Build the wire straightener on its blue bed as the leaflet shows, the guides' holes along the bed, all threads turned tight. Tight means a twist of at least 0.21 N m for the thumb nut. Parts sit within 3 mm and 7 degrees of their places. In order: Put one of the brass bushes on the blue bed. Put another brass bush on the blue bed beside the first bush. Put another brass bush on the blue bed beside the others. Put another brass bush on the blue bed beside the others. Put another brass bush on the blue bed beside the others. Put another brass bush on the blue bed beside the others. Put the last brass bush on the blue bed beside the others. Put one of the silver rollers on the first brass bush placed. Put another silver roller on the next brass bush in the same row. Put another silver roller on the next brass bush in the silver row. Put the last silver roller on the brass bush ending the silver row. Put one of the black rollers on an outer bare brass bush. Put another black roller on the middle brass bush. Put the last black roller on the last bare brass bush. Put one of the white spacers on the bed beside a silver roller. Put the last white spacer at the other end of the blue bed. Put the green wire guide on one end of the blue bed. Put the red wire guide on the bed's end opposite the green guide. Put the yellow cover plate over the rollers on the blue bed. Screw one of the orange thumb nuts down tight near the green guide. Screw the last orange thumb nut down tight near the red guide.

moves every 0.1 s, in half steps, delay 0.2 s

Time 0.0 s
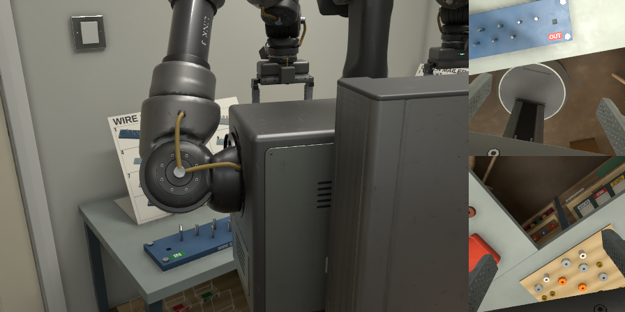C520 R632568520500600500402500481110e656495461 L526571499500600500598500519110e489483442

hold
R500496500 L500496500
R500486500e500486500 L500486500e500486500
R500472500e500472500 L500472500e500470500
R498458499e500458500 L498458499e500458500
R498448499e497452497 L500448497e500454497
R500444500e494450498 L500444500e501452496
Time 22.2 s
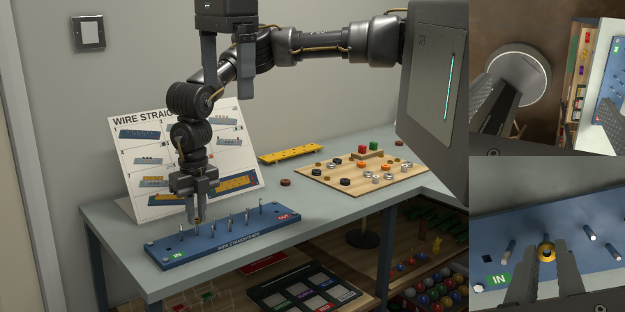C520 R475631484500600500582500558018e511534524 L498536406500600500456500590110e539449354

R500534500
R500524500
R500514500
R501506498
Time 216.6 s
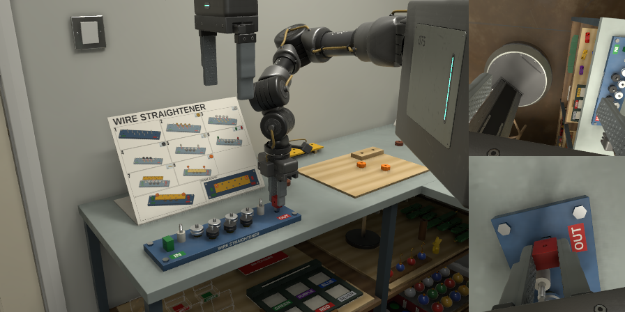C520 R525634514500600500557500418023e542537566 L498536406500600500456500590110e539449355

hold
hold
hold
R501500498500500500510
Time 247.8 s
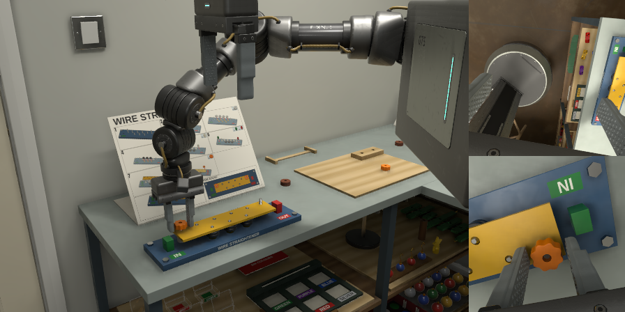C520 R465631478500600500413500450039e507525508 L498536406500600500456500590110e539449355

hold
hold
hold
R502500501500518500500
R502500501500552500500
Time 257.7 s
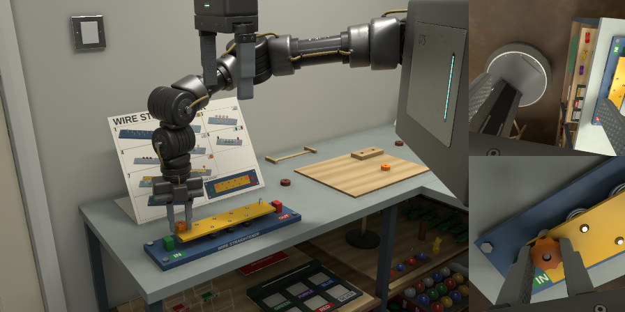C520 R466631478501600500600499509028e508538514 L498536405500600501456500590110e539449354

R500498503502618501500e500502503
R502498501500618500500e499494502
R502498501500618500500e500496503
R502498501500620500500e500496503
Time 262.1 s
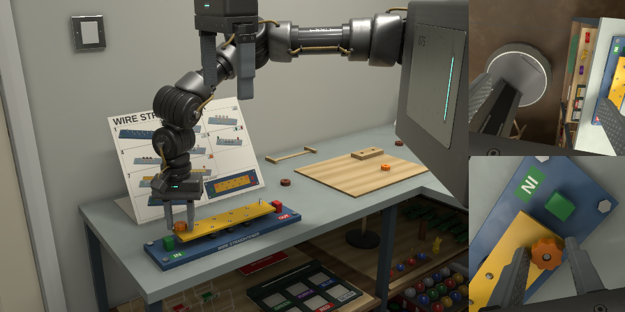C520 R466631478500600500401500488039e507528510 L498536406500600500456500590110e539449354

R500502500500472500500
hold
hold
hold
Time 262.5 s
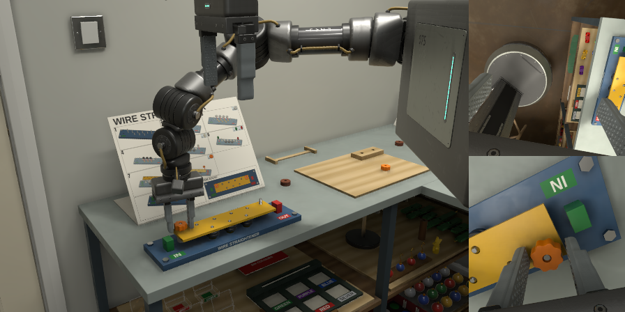C520 R465631478500600500408500460039e507528510 L498536406500600500456500590110e539449354

R502500501500500500479
hold
hold
hold
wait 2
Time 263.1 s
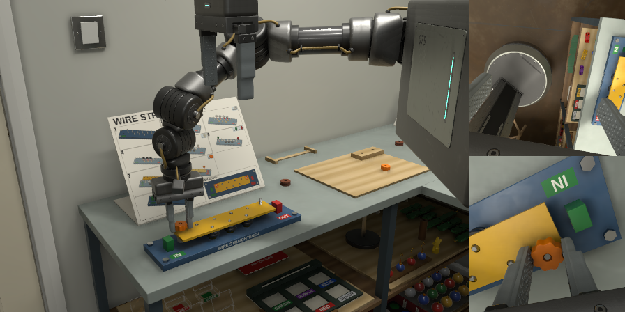C520 R465631478500600500408500460028e507528510 L498536406500600500456500590110e539449354

R500500500500516500500
R501500498500544500500
R501500498500574500500
R500500500500598500500
R500500500500612500500
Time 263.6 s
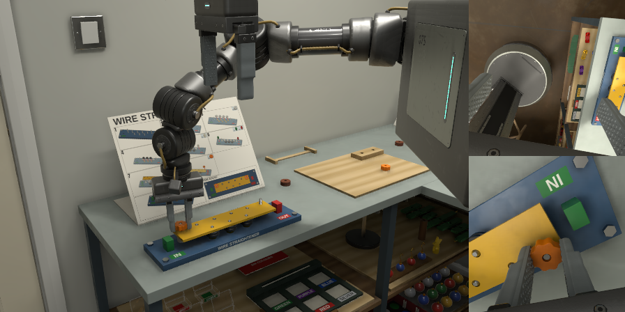C520 R465631478500600500402500480028e507530511 L498536406500600500456500590110e539449354

R500498500500618500500
R500498500500618500500
R500498500500618500500
R500498500500620500500
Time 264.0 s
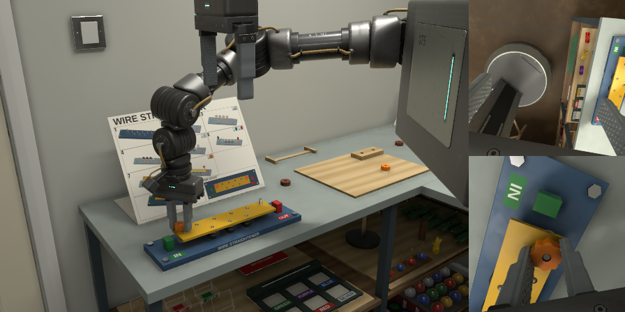C520 R466632478500600500416500554028e508536513 L498536406500600500456500590110e539449354

R500498500500618500500e500508500
R500498500500616500500e502500501
R500498500500618500500e502498501
R500498500500620500500e502496501
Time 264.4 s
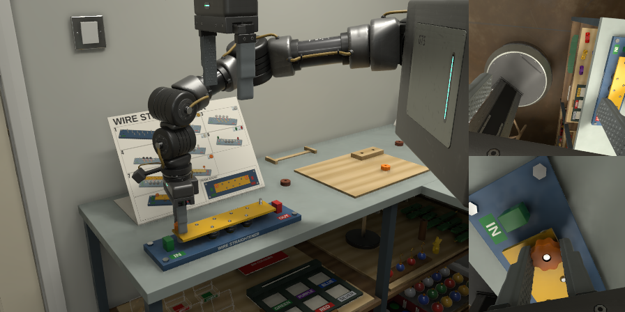C520 R466632478500600500483500599028e508538514 L498536406500600500456500590110e539449354

R500498500500618500500
R500498500500616500500e502498501
R499498502500618500500e502494501
R500498503500618500500e500498503
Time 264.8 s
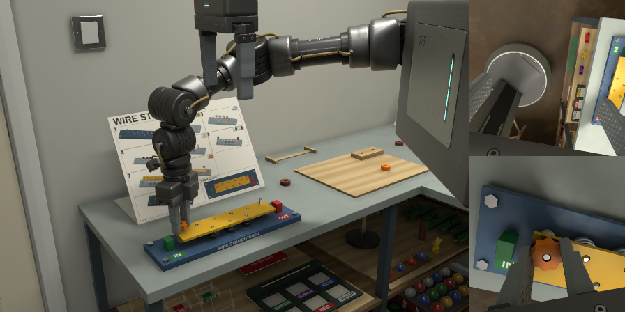C520 R466632478500600500561500579028e508539514 L498536406500600501456500590110e539449354

R500498503500618500500e500496503
R500498503500620500500e500496503
R500498503500620500500e500498503
R502498501502620501500e500498500
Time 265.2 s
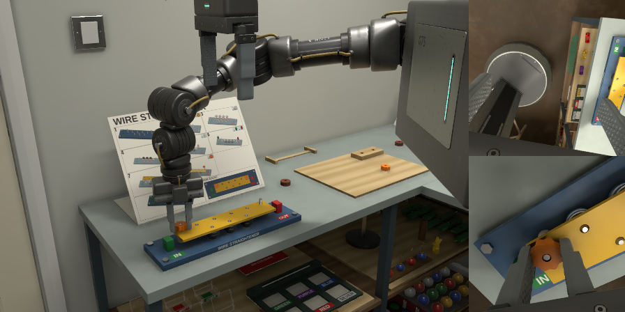C520 R465632478500600500600500508028e508538514 L498536405500600501456500590110e539449354

R502498501502618501500
R502498501500618500500e500498503
R502498501500616500500e500498503
R502498501500618500500e498498499
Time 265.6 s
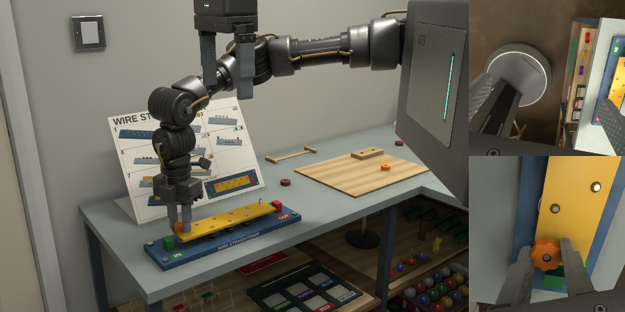C520 R465632478500600500573500431028e508539514 L497536406500600500456500590110e539449354

R502498501500620500500
R502498501500610500500
R502498501500592500500
R502498501500564500500
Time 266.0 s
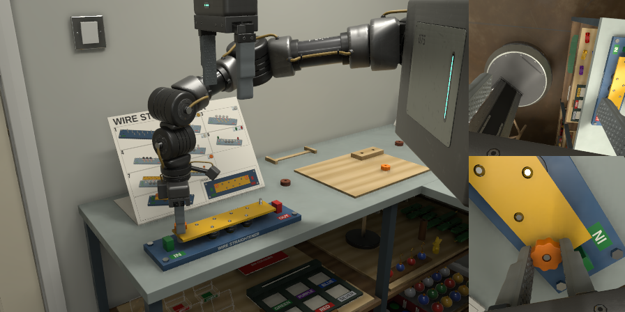C520 R465632478500600500499500400028e509541514 L497536406500600500456500590110e539449354

hold
R502498501500508500500
hold
hold
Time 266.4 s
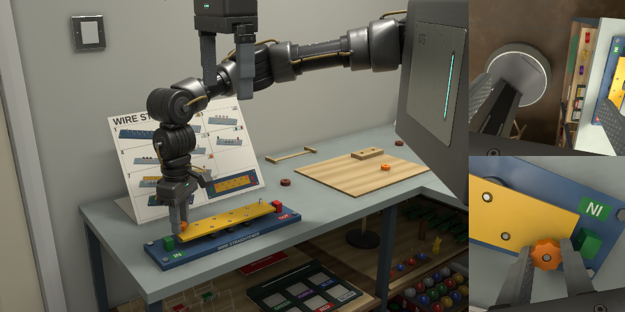C520 R465632478500600500463500407028e509543515 L498536406500600501456500590110e539449354

R502498501500500500511
hold
hold
R501498498
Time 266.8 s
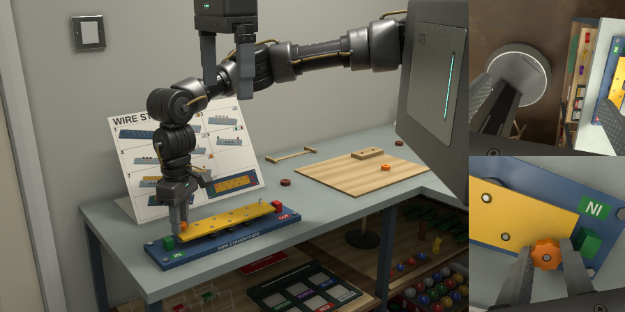C520 R465632478500600500462500408037e509543515 L498536406500600501456500590110e539449354

R501498498500492500500
R501500498500456500500e497484500
R500500500500418500500e493468496
R500500500500396500500e491458489
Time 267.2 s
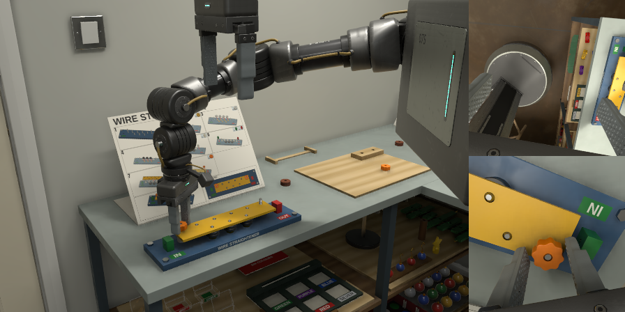C520 R466631478500600500472500404039e509542515 L498536406500600501456500590110e539449354

R500498500500392500500
R501498498500392500500
R501500498500392500500
R498500499500392500500
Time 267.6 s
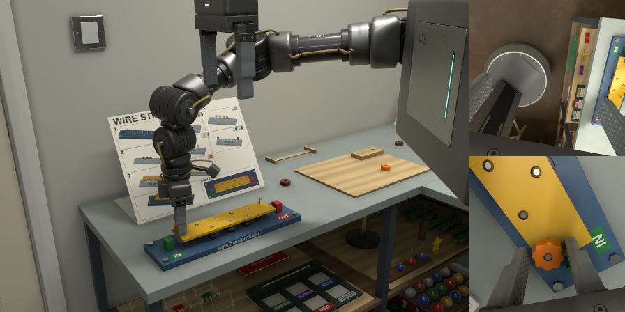C520 R466631478500600500544500410039e508535513 L498536406500600500456500590110e539449354

R500500500500392500500
R502500501500392500500
R500498500500392500500
R500498500500392500500
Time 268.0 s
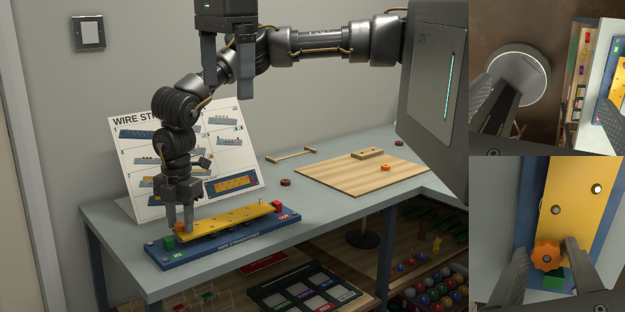C520 R466632478500600500594500466039e507531512 L498536406500600500456500590110e539449354

R500498500500392500500e497488495
R500500500500392500500
R500500500500392500500e498500499
R500498500499392502500e502504507
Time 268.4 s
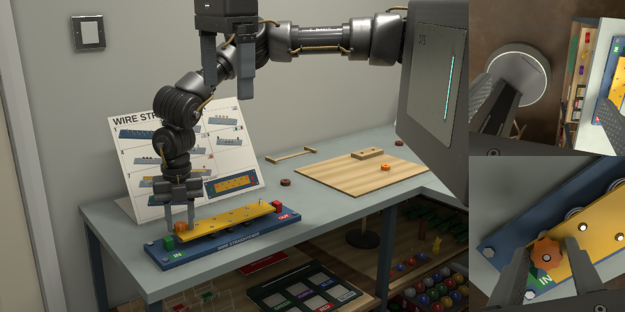C520 R466632478501600500591500541039e507528510 L498536406500600500456500590110e539450354

R500500500499392502500
R499500502500392500500e498502499
R500500500500392500500e499506502
R501500498500392500500
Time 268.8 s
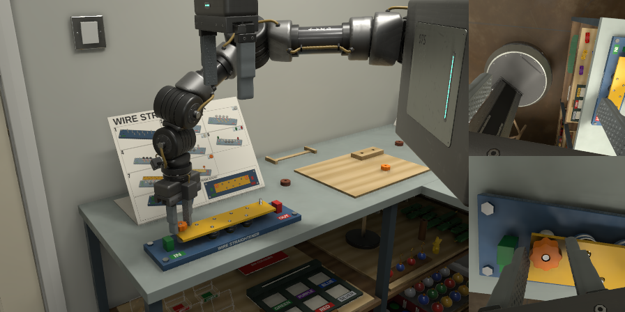C520 R465631478500600500538500592039e507528510 L498536406500600500456500590110e539449354

R503500500500396500500e501498498
R500500500500420500500
R500502500500450500500e500508503
R499500502500476500500 Le500498503
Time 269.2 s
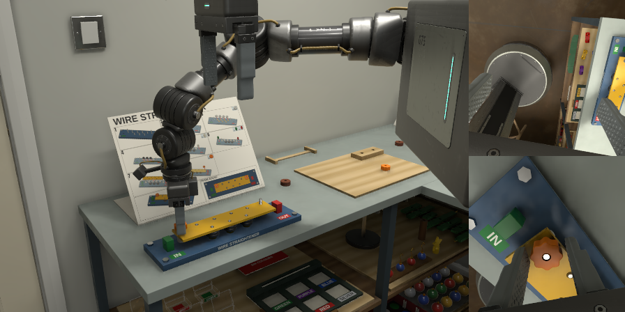C520 R466632478501600500471500596039e507528510 L498536406500600501456500590110e539450354

R500500500
hold
R503502500500500500479
hold
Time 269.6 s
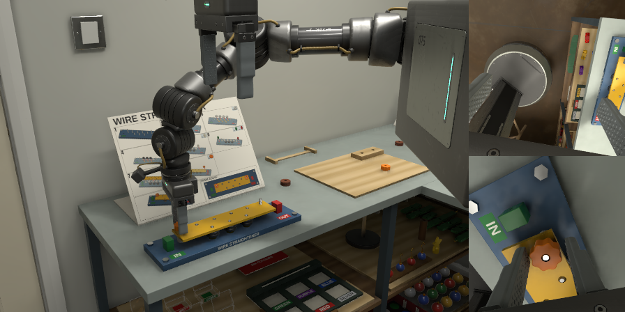C520 R466632478501600500461500592039e507528510 L498536406500600500456500590110e539449355

hold
hold
hold
hold
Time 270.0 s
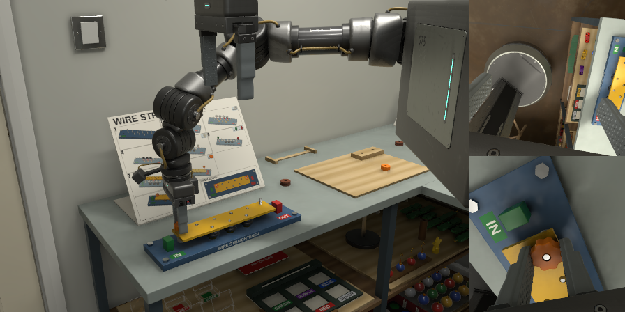C520 R466632478501600500461500592028e507528510 L498536406500600500456500590110e539449355

R500500500500504500500
R500500500500522500500
R500500500500546500500
R500500500500578500500
R500500500502602501500
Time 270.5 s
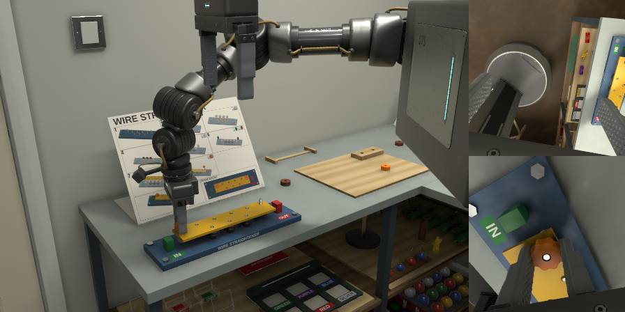C520 R466632478501600500475500597028e507529510 L498536406500600501456500590110e539449355

R499500502502614501500
R499500502500618500500
R499500502500620500500
R499500502500618500500
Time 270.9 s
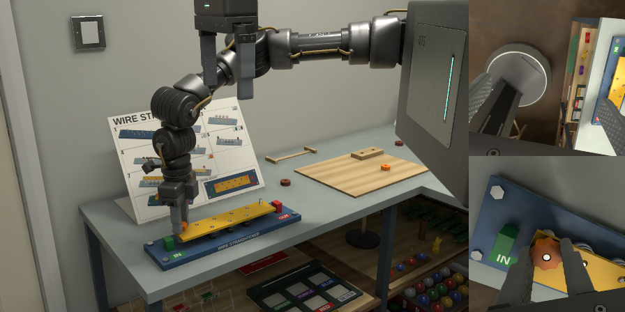C520 R466632478500600500549500587028e508535513 L498536406500600501456500590110e539449355

R499500502500618500500e502516504
R500500503500618500500e500504503
R500500503500618500500e497498497
R500500503500618500500e498500499
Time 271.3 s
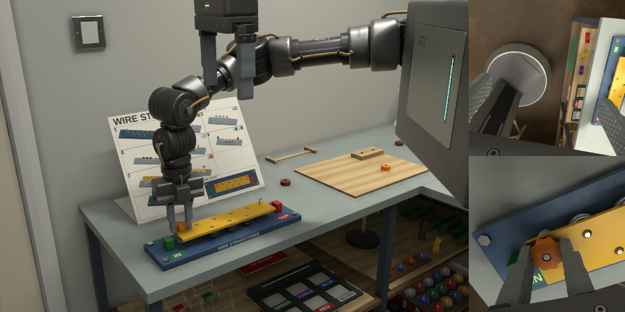C520 R466632478500600500597500523028e508539514 L498536405500600501456500590110e539450355

R500500503500618500500e498500499
R500498503500618500500e500500503
R502498501501618498500e500502497
R502498501501614498500e503498500
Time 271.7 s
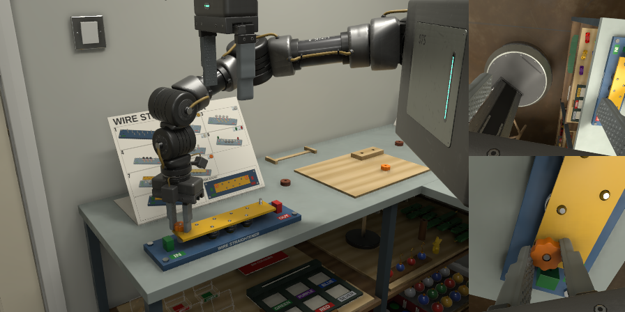C520 R465632478500600500582500443028e508539514 L498536405500600501456500590110e539449354

R502498501500594500500
R502498501500570500500
R500500500500540500500
R500500500500518500500
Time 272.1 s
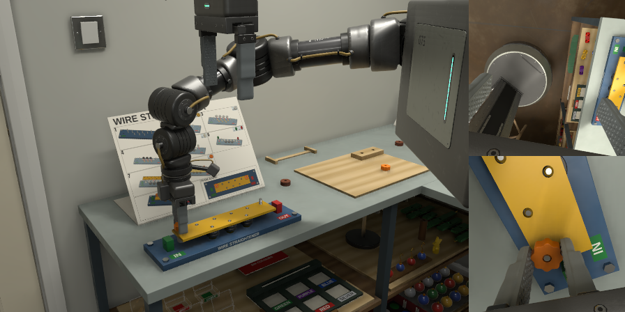C520 R466632478500600500531500405030e509540514 L498536406500600500456500590110e539449355

hold
R500500500500502500500
hold
R500500500500500500510
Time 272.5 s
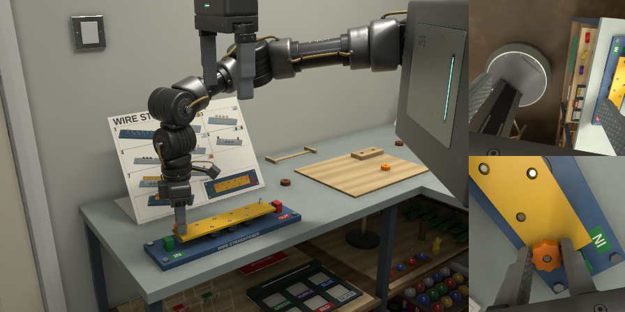C520 R466632478500600500524500403029e509540514 L498536406500600500456500590110e539449355

hold
hold
hold
R500490500e499484502
R500474500e496464502
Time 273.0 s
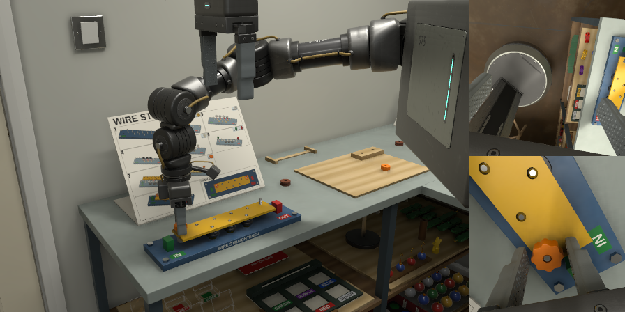C520 R466632478500600500524500403039e509540514 L498536406500600500456500590110e539449355

R505460504500498500500e496448507
R514454509500496500500e500446518
R535460524500488500505e511456546
R562476544500480500500e524470577 Le500500500
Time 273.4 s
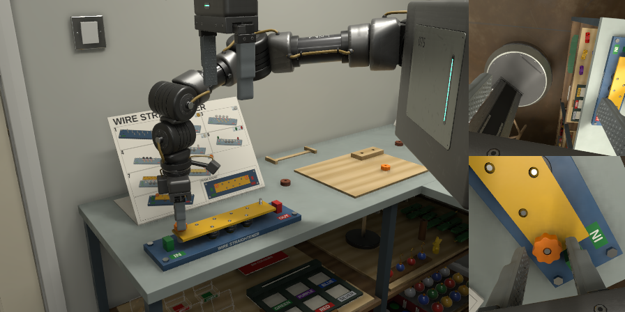C520 R466626479500600500525500403039e508531516 L498536406500600500456500590110e539449355

R583490562498472499500e537478596
R593496570498468499500e544486603
R597500571500466500500e550492599
R597502568501466498500e552496591
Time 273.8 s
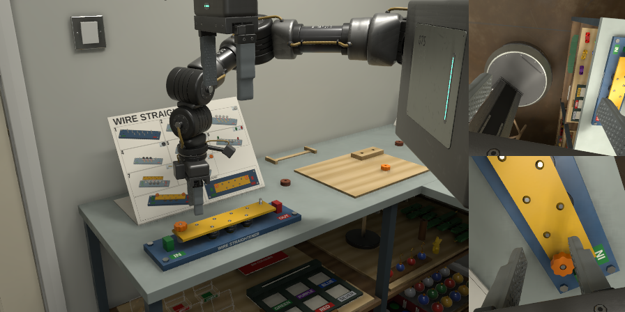C520 R479622488500600500539500408044e515526534 L498536406500600501456500590110e539449355

R595500567501468498500e555494583
R595502567500468497500e561498580
R595500567498466499500e568496581
R597502568500466500500e572496576
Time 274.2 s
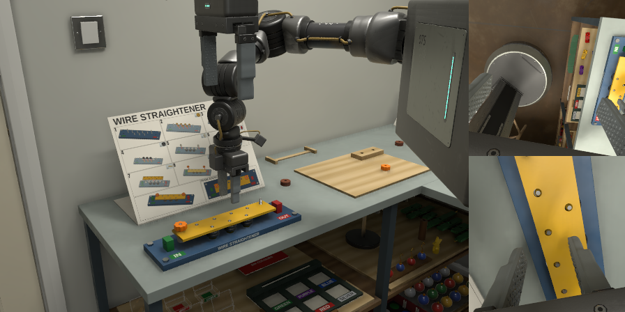C520 R499622502499600500560500420044e527525552 L498536406500600501456500590110e539449354

R595500570500468500500e579496574
R595500570501468498500e586502572
R595500570501466498500
R595500567501466498500
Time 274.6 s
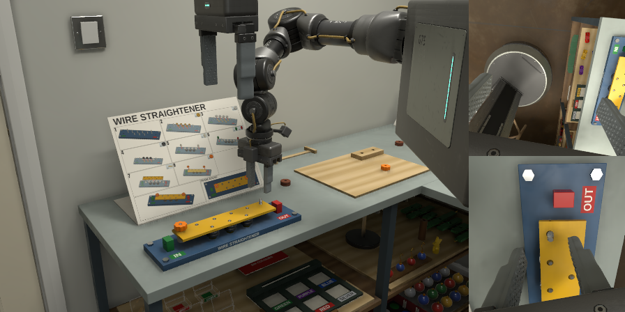C520 R518622516499600500577500436044e543525567 L498536406500600501456500590110e539449355

R597500568500468500500
R595500570500468500500
R595500570501468498500
R594500569501466498500
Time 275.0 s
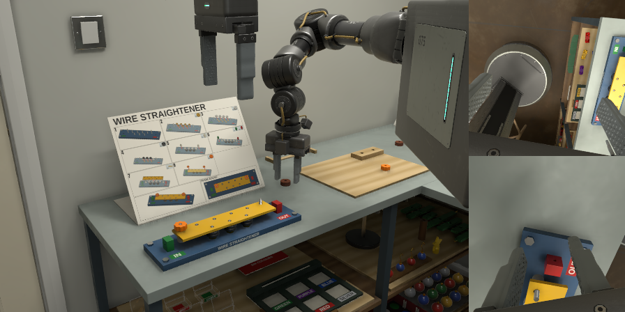C520 R538622530499600500590500456044e567528580 L498536406500600501456500590110e539449355

R595502567500466500500
R595502567500468500500
R597502568500468500500
R594500566500466500500e658502487
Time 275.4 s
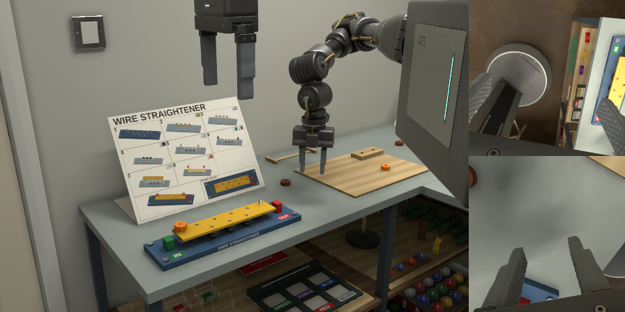C520 R557622544500600499598500478044e599531586 L498536406500600501456500590110e539449355

R595500567501466498500e646482476
R595500570501466498500e631460466 Le497498500
R595500570500466500500e624462458
R597500571502466501500e615472451
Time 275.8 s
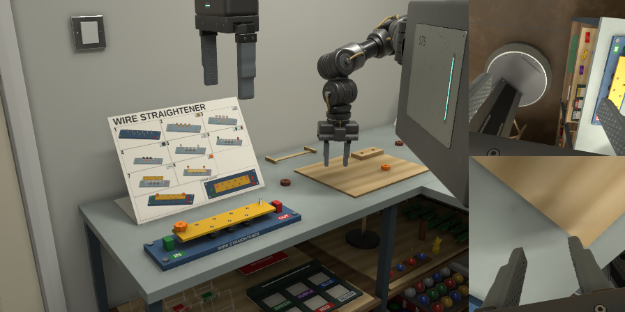C520 R577622558500600499600500501044e629529581 L498536406500600500456500590110e539449354

R594498569502466501500e605480447
R594500569502466501500e593488445
R594502566500466500500
R594502566501468498500
